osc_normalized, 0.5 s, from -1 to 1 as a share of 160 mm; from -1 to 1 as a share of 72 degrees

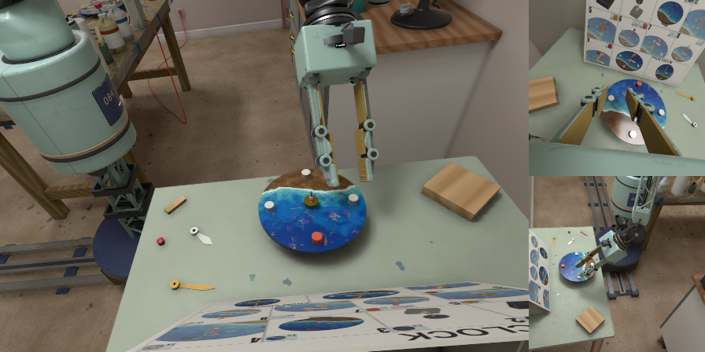R 750 -464 116, 3 -69 -72, -99 -11 6, 47. Camera 631 -840 493, -5 71 -70, 99 -3 -11

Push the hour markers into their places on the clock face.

[-0.215, -0.041, -0.008, 0.242, 0.071, -0.086, -0.39]
